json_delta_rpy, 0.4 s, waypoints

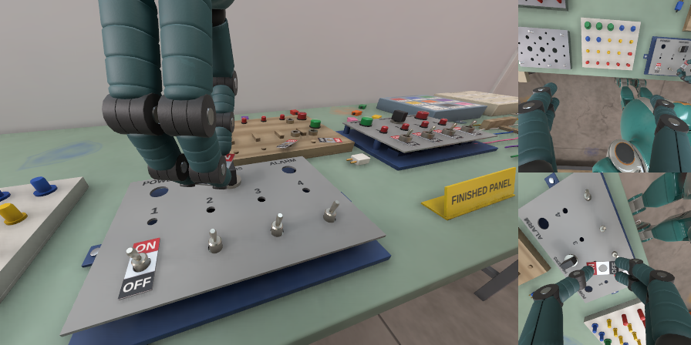R 325 -32 118, -1 0 -100, -92 40 1, 29, tips 0 -24 145, 12 22 147, -12 22 147. L 306 315 391, 0 0 -100, 0 -100 0, 126, tips 0 75 145, 12 -74 147, -12 -74 147. Base. Head -18 33. Camera 192 -27 182, 80 -26 -55, -30 -95 0

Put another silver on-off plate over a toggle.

{"right": {"position": {"x": -26.4, "y": 10.1, "z": -25.6}, "rotation": {"roll": 0.2, "pitch": 0.4, "yaw": 22.9}, "grip": 0.11, "thumb": {"thumb_x": 0.0, "thumb_y": 8.9, "thumb_z": -2.9}, "index": {"index_x": 0.0, "index_y": -7.0, "index_z": -2.0}, "middle": {"middle_x": 0.0, "middle_y": -6.1, "middle_z": -1.5}}, "left": {"position": {"x": 0.2, "y": 0.1, "z": 0.0}}, "head": {"pan": 0.0, "tilt": -0.1}}
